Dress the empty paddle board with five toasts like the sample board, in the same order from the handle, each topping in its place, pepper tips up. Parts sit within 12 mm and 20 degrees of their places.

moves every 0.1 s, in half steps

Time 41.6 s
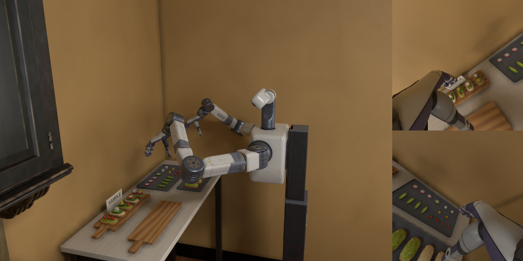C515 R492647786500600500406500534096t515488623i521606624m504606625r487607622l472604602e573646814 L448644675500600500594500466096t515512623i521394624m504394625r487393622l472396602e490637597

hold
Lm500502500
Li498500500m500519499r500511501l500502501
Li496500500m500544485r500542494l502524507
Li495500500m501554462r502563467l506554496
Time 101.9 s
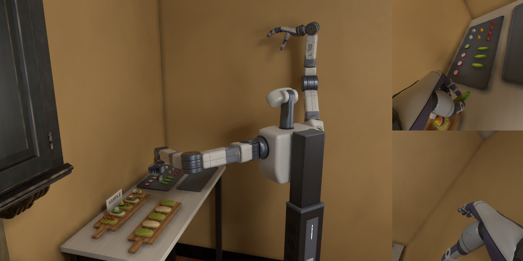C515 R621503775441572535440431541096t515488623i521606624m504606625r487607622l472604602e670566758 L441695713500600501547501412004t515467625i515439625m506456570r490460562l478460556e491636617

L499502398500428500500e547494431
L497500398500428498500e545498441
L497500398500426498500e542502448
L499502398500426500500
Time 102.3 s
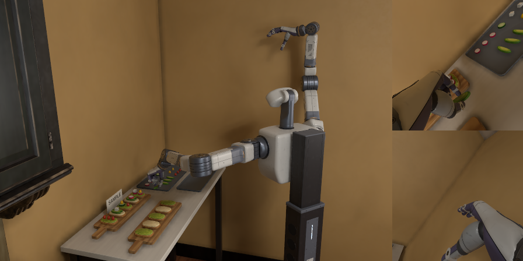C515 R621503775441572535440431541096t515488623i521606624m504606625r487607622l472604602e670566758 L440695690500600500587500451004t515467625i515439625m506456570r490460562l478460556e501635605

L499500400500428500500
L499500398500428498500
L499500398500428498500
L497502398498426500500
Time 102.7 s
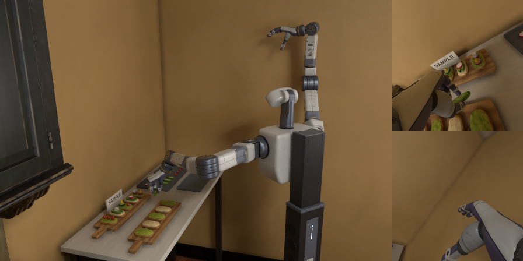C515 R621503775441573535440431541096t515488623i521606624m504606625r487607622l472604602e670566758 L440695669500600501600500498004t515467625i515439625m506456570r490460562l478460556e508634598

L497502398498428500500e523502481
L499500400500428498500e519508484
L499500398500428498500
L499500398500428498500
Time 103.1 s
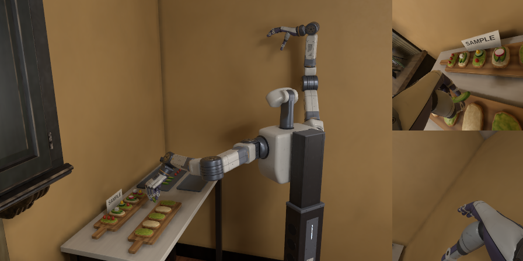C515 R621503775441572536440431541096t515488623i521606624m504606625r487607622l472604602e670566758 L440695649500600501588500547004t515467625i515439625m506456570r490460562l478460556e513635594

L499504398498428498500
L499504398498428500500
L498510402498428500500
L499516408500434498500e498510500
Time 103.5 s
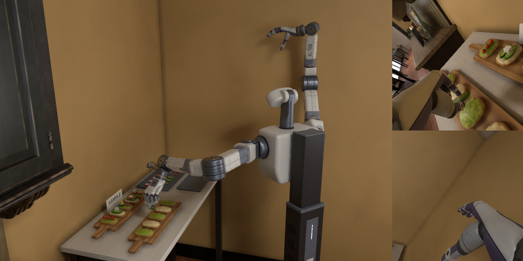C515 R621503775441572535440431541096t515488623i521606624m504606625r487607622l472604602e670566758 L440696628500600501555500584004t515467625i515439625m506456570r490460562l478460556e514634593

L498518425500444498500e497512503
L499512455500466500500
L501506484
hold
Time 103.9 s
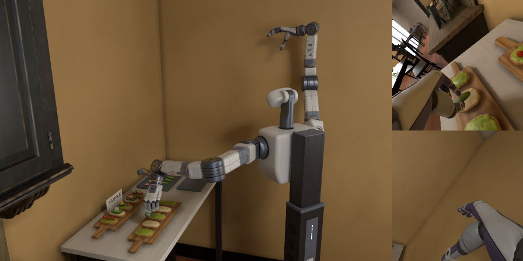C515 R621503775441572535440431541096t515488623i521606624m504606625r487607622l472604602e670566758 L439699618500600501531499595004t515467625i515439625m506456570r490460562l478460556e514636593

hold
hold
L498514500498500500500t501497499i500504499m500500499r500499499
L500526498
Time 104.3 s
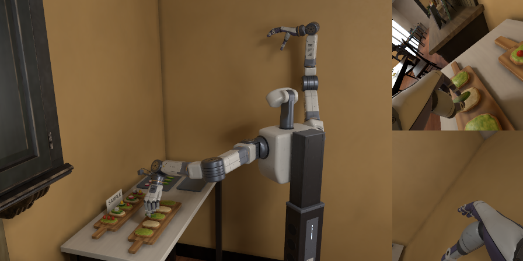C515 R621503775441572535440431541096t515488623i521606624m504606625r487607622l472604602e670566758 L439700618500600500531500595004t515467624i515439625m506456570r490459562l478460556e513636593

L500532498
L500530500
L500526500
L500520500i500502499
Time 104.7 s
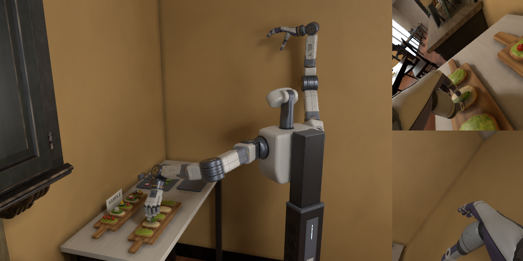C515 R621503775441572535440431541096t515488623i521606624m504606625r487607622l472604602e670566758 L439705618500600500531500595004t516467624i516440625m506456570r490459561l478460556e512636594

Lt500499500i500501500
Lt500501500i500499500
Lt500504500i500497500
Lt500505500i500495500
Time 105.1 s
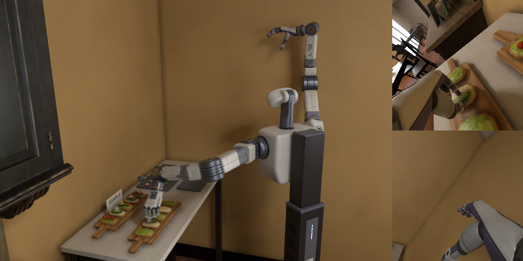C515 R621503775441572535440431541096t515488623i521606624m504606625r487607622l472604602e670566758 L439707618500600500531500595006t515469625i516438625m506456570r490459561l478460556e512636594

hold
Lt500503500m500500502r500500502l500500501
Ll500501502
Lm500500502l501501503
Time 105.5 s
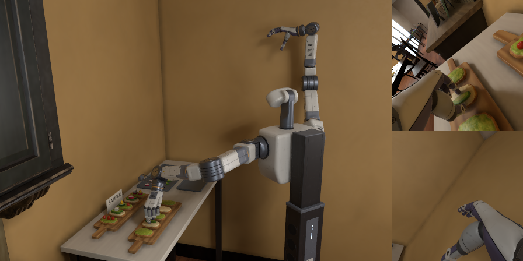C515 R621503775441572535440431541096t515488623i521606624m504606625r487607622l472604602e670566758 L439707618500600500531500595013t515473624i516434625m506456571r490459563l478460557e512636594

L500492500m500500502r500500502
L500484500i500499500m500500502
L502470500m500500502l500500501
L501460506500502498500t500506500i500494500r500501501
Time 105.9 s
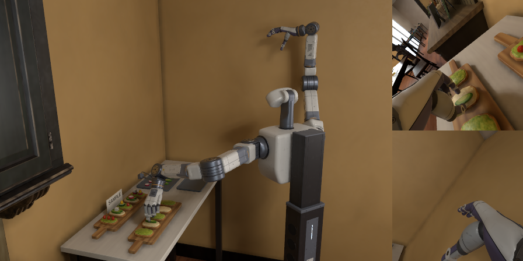C515 R621503775441572535440431541096t515488623i521606624m504606625r487607622l472604602e670566758 L439703618500600500531500595014t515473624i516433625m507456574r490459565l479461559e513636594

L501452535500510498500t500517500i500483500
L502454569500522500500t500521500i500480500e488502509
L504468607500536500500e476504520
L505486632500546500500e463504530
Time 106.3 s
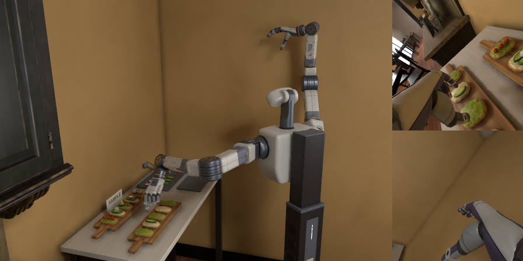C515 R621503775441572535440431541096t515488623i521606624m504606625r487607622l472604602e670566758 L440695630500600500543500590043t515493625i516413626m507456574r490460566l479461560e511636595

L505498648500552500500
L505502648500552500500
L506502646500552500500
L506500644500552500500
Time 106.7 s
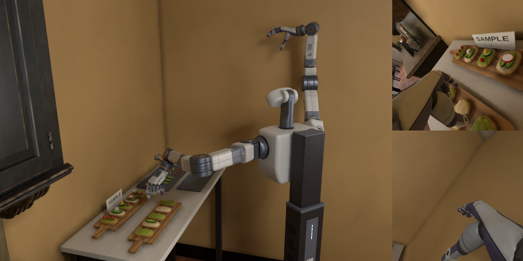C515 R621503775441573535440431541096t515488623i521606624m504606625r487607622l472604602e670566758 L441695663500600499576501565046t515496624i516412625m507456574r490460566l479461560e501636605

L506500644502554500500
L506500646502554500500
L506502646500552500500
L504502646500552500500
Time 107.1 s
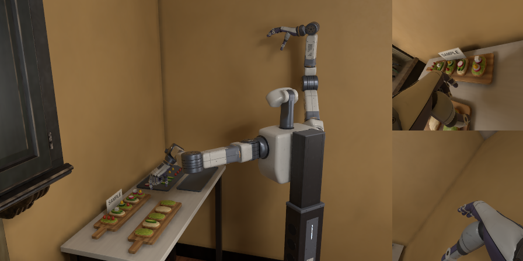C515 R621503775441572536440431541096t515488623i521606624m504606625r487607622l472604602e670566758 L443695688500600499593500538046t515496624i516412625m507456574r490460566l479461560e491636619

L504500646500552500500
L506500644502552500500
L506506644502554500500
L506516642502554500500e472504590
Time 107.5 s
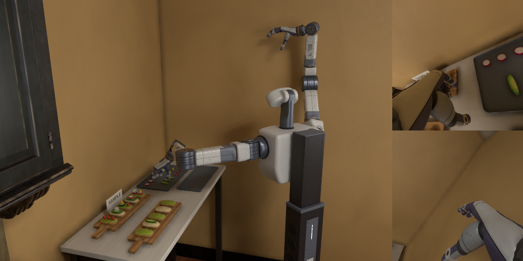C515 R621503775441572536440431541096t515488623i521606624m504606625r487607622l472604602e670566758 L444696721500600499600500497046t515496624i516412625m507456574r490460566l479461560e483638636

L505530640500552500500e476504591
L505540632500550500500e483508594
L505544611502544500500e490514578
L503538583502532500500e496512556
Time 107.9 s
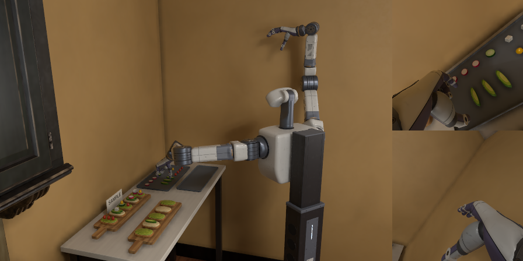C515 R621503775441573535440431541096t515488623i521606624m504606625r487607622l472604602e670566758 L445704746501600499594499465046t515496624i516412625m507456574r490460566l479461560e479640654

L501524545502518502500e498508531
hold
hold
hold
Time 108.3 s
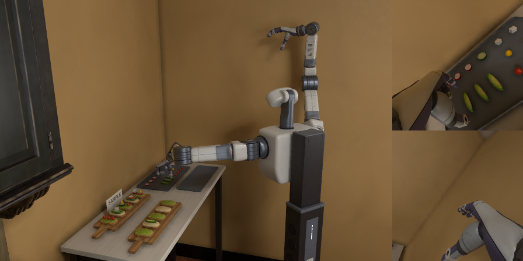C515 R621503775441572535440431541096t515488623i521606624m504606625r487607622l472604602e670566758 L445706750500600500592500460046t515496624i516412625m507456574r490460566l479461560e479641659

L500500498500500500500
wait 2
L498500500
Le502516498
Le503528493
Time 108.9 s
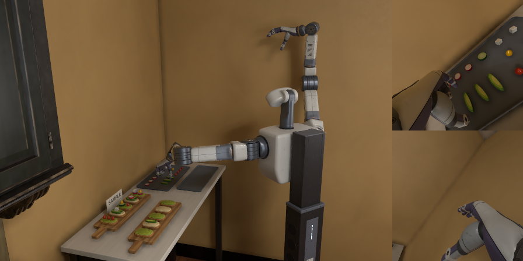C515 R621503775441572535440431541096t515488623i521606624m504606625r487607622l472604602e670566758 L445706750500600500592500460046t515496624i516412625m507456574r490460566l479461560e479642658

Le503532495
Le503528495
Le503528497
Le504530499
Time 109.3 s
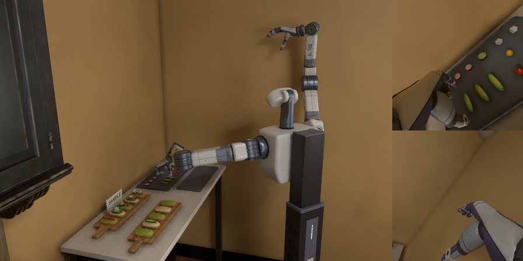C515 R621503775441573535440431541096t515488623i521606624m504606625r487607622l472604602e670566758 L445706750500600500592500460046t515496624i516412625m507456574r490460566l479461560e480648658

Le505532497
Le506534499
hold
hold
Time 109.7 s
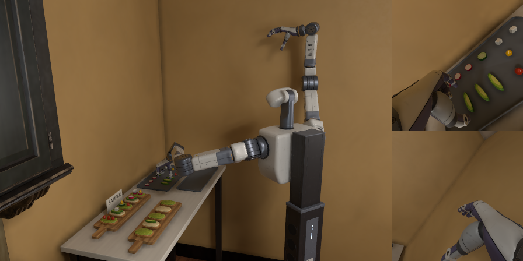C515 R621503775441573535440431541096t515488623i521606624m504606625r487607622l472604602e670566758 L445706750500600500592500460046t515496624i516412625m507456574r490460566l479461560e481654657

hold
hold
L502516500
L502532500
L502542500
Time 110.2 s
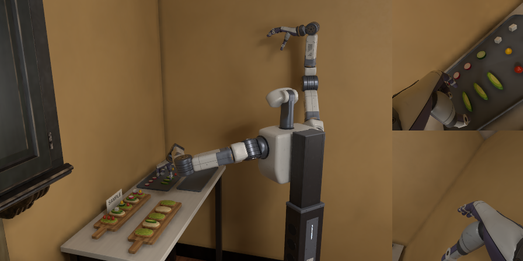C515 R621503775441572535440431541096t515488623i521606624m504606625r487607622l472604602e670566758 L445709750500600499592500460046t515496624i516412625m507456574r490460566l479461560e481654657

L500538502502500500500
L500532502
L500522500t500494500i500506500
L500512500t500488500i500512500
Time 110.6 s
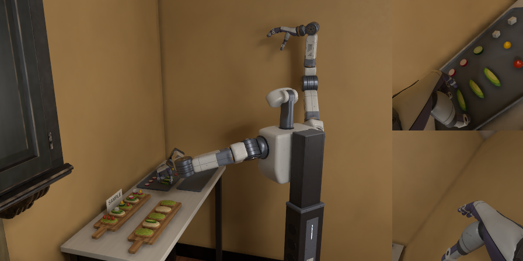C515 R621503775441573535440431541096t515488623i521606624m504606625r487607622l472604602e670566758 L445715750500600500592500460044t515494624i516413625m507456574r490460566l479461560e481657658

L500504500t500489500i500511500
Lt500492500i500505500
Lt500499500i500502500
Li500503500m500500498r500500498l500500498
Lt500499500i500504500m500500497
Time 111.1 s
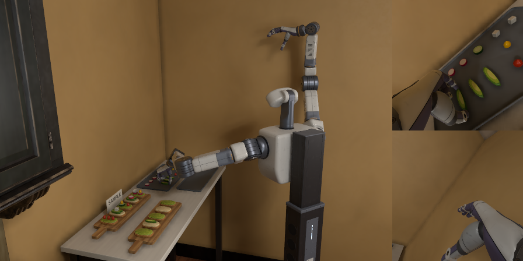C515 R621503775441572535440431541096t515488623i521606624m504606625r487607622l472604602e670566758 L445715750500600500592500460035t515488625i515419626m507456573r490460565l479461559e481657658

Lt500498500i500505500m500500497r500500497l500500497
Lt500497500m500500498l500499498
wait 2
L500496500
L500486500
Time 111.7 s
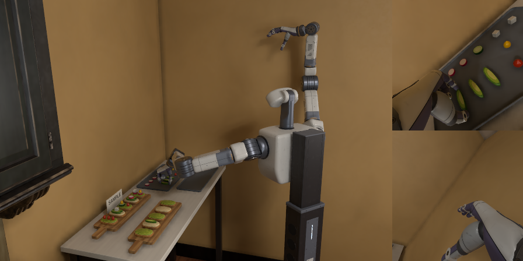C515 R621503775441572535440431541096t515488623i521606624m504606625r487607622l472604602e670566758 L446715750500600500592500460034t515488625i515420626m507456570r491460562l478460556e481657658

L500470500
L500454498t500496499m500500499r499499499l501500499
L499432488
L498418470500498500500
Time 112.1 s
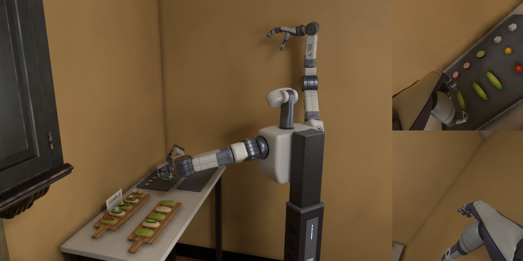C515 R621503775441573535440431541096t515488623i521606624m504606625r487607622l472604602e670566758 L445707749500600500592500460033t515487624i515421626m507456570r490459561l479460556e481654656

L495426429
L493448391500498498500
L492472367500498498500
L493490360500496498500
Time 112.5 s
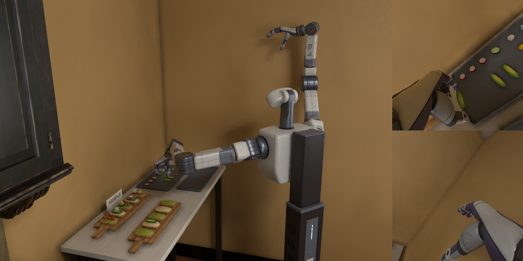C515 R621503775441573535440431541096t515488623i521606624m504606625r487607622l472604602e670566758 L444696734500600500592500462033t515487624i515421626m507456569r490459561l479460555e483644638

L494500358
L494502358i501505499
L493500360500498500500
L492500358
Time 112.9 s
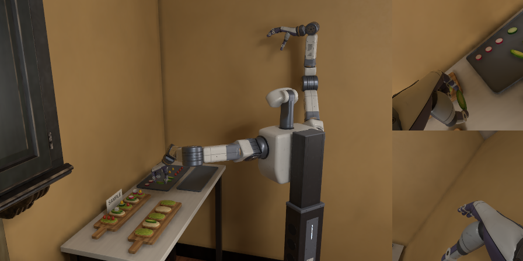C515 R621503775441572535440431541096t515488623i521606624m504606625r487607622l472604602e670566758 L443695702500600500593500463033t515487624i515422625m507456569r490459561l479460555e493626616

L492500358500496500500e572426425
L493500360
L492500358
L492500358498498498500
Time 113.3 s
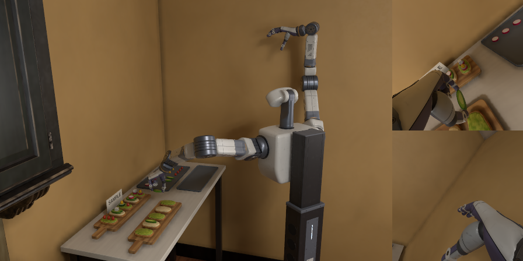C515 R621503775441573535440431541096t515488623i521606624m504606625r487607622l472604602e670566759 L441695674500600501594500465033t515487624i516422625m507456569r490459561l479460555e508612603

L492500358498496500500
L492500358500496500500e562460473
L493500360e556472474
L492500358500496500500e555492468
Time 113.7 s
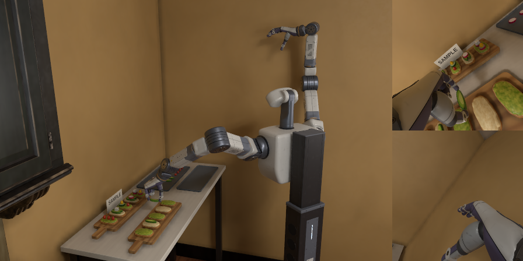C515 R621503775441572535440431541096t515488623i521606624m504606625r487607622l472604602e670566758 L440695646500600500594500467032t515487624i516422625m507456569r490459561l479460555e520603597

L491502359t500495500i499502500e554524456
L492508367e554554448
L496516386500498498500e545562454
L498520415e528552469
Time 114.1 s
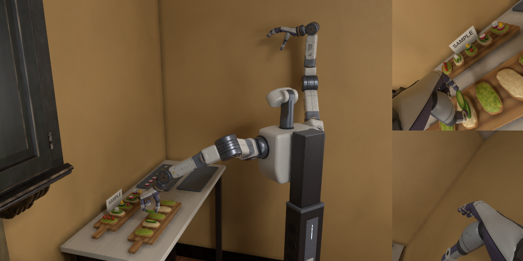C515 R621503775441572535440431541096t515488623i521606624m504606625r487607622l472604602e670566758 L438697619500600501595500469032t515486624i514422625m507456569r490459561l479460555e530612588

L498516451t500497500i501504500
hold
L500500500
hold
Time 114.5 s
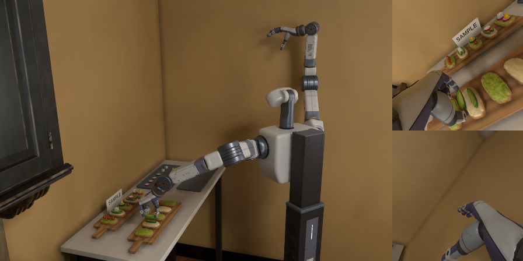C515 R621503775441573535440431541096t515488623i521606624m504606625r487607622l472604602e670566758 L438699613501600500595499469032t515486624i515422625m507456569r490459561l479460555e532616586

hold
L500512500500500502500
L500526500498498502500
L500534502
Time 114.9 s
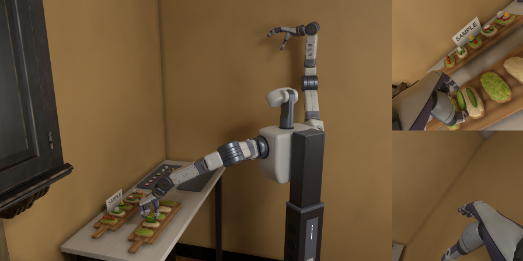C515 R621503775441572535440431541096t515488623i521606624m504606625r487607622l472604602e670566758 L438700613500600500595500470032t515486624i515422625m507456569r490459561l479460555e532616586

L498532502
L500528502500498500500
L500520500t500497500i500502500
L500510500t500499500i500501500
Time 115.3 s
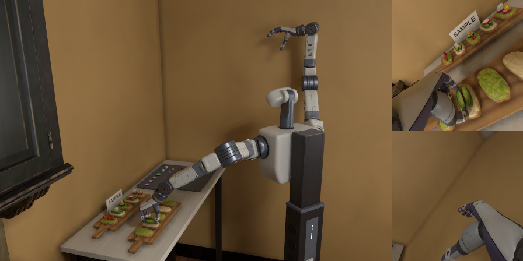C515 R621503775441573535440431541096t515488623i521606624m504606625r487607622l472604602e670566758 L438707613500600500596500471032t515486624i515422625m507456569r490459561l479460555e529617587

L500504500t500501500i500499500
Lt500503500i500497500
Lt500505500i500495500
Lt500507500i500493500m500500502r500500502l500500502
